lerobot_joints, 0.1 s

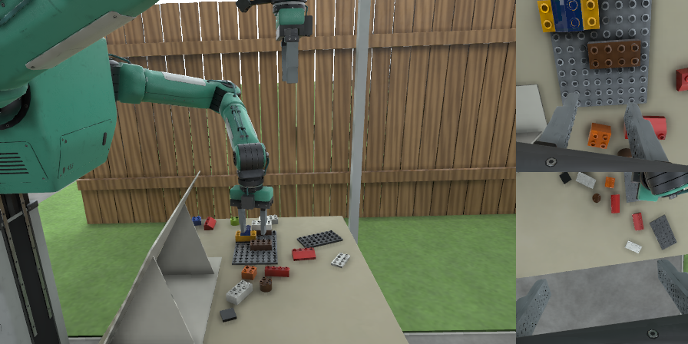R joints 113 15 -91 84 -68 97 -110, 579 7 504, 0 0 -100, 0 100 0, 110. L joints 78 38 -108 111 70 -70 -28, 487 145 91, 1 0 -100, 96 -27 1, 48. Torso joints 707. Base. Camera 512 -731 521, -1 96 -29, 100 0 -4
{"right_j1.pos": 113.1, "right_j2.pos": 14.6, "right_j3.pos": -91.0, "right_j4.pos": 83.5, "right_j5.pos": -68.4, "right_j6.pos": 97.2, "right_j7.pos": -109.9, "right_grip.pos": 100, "left_j1.pos": 77.9, "left_j2.pos": 37.6, "left_j3.pos": -107.9, "left_j4.pos": 110.7, "left_j5.pos": 70.5, "left_j6.pos": -70.4, "left_j7.pos": -27.8, "left_grip.pos": 43, "t1.pos": 707.2, "forward.pos": 0.0, "left.pos": 0.0, "turn_left.pos": 0.0}

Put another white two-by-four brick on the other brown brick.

{"right_j1.pos": 113.1, "right_j2.pos": 14.7, "right_j3.pos": -91.0, "right_j4.pos": 83.6, "right_j5.pos": -68.4, "right_j6.pos": 97.2, "right_j7.pos": -109.9, "right_grip.pos": 100, "left_j1.pos": 77.1, "left_j2.pos": 29.3, "left_j3.pos": -107.3, "left_j4.pos": 109.2, "left_j5.pos": 70.1, "left_j6.pos": -72.1, "left_j7.pos": -27.4, "left_grip.pos": 43, "t1.pos": 707.4, "forward.pos": 0.1, "left.pos": 0.2, "turn_left.pos": 0.0}
